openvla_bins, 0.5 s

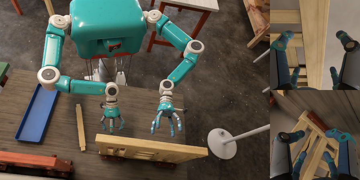R -119 205 912, -1 97 25, 100 0 4, 64, tips 0 -38 123, 38 0 123, 0 39 123, -38 0 123. L 134 176 741, -10 86 -49, 79 -23 -56, 117, tips 0 66 123, 66 0 123, 0 -65 123, -65 0 123. Base. Camera 1026, 14 -47 -87

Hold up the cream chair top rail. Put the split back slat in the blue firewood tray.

134 137 120 88 68 134 129 128 128 128 128 128 128 128 128 128 128 128 128 128 128 128 128 128 128 237 128 128 128 128 128 128 128 128 128 128 128 128 128 128 128
